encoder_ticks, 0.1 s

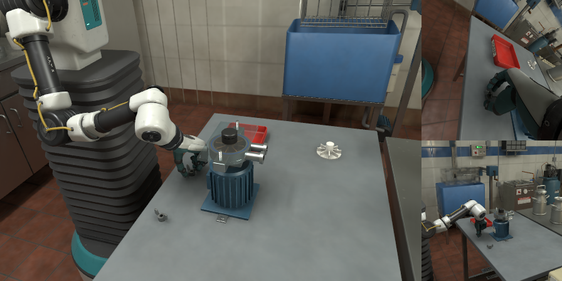R joints 14 20 102 51 -90 -49, 459 -241 19, 0 0 -100, 50 86 0, 29, tips 15 25 125, 24 68 125, 6 69 125, -10 40 65, -22 39 59. Torso joints 340. Base. Camera 745 -889 552, -27 80 -53, 96 29 -6
2208,2275,3207,2625,1025,1485,29,15,25,125,24,68,125,6,69,125,-10,40,65,-22,39,59,340,0,0,2048

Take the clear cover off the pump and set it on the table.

2220,2295,3258,2644,994,1536,35,15,20,125,24,74,125,6,75,125,-10,40,66,-21,39,59,340,0,0,2048
